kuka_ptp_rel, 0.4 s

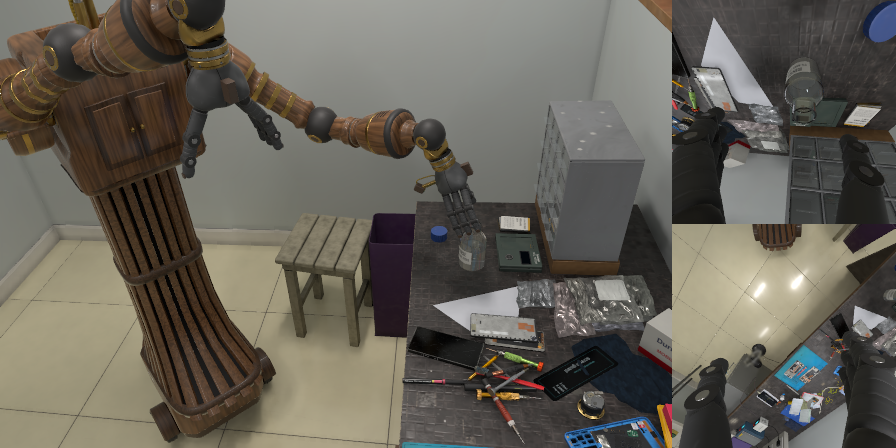R joints 113 -21 2 9 -113 -67, 667 17 603, 0 0 -100, 0 100 0, 126, tips 0 -75 145, 23 74 147, 0 74 147, -23 74 147. L joints 30 39 69 26 -77 -63, 652 611 188, 39 23 -89, -63 78 -7, 126, tips 0 76 145, 23 -74 147, 0 -74 147, -23 -74 147. Torso joints 818. Camera 1424 -278 1014, -69 43 -59, 59 81 -9

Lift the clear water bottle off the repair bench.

R: PTP_REL {A1 0.43, A2 0.09, A3 -0.80, A4 0.12, A5 0.39, A6 -0.11}
L: PTP_REL {A1 5.40, A2 0.03, A3 -6.36, A4 -0.03, A5 -5.76, A6 -6.77}
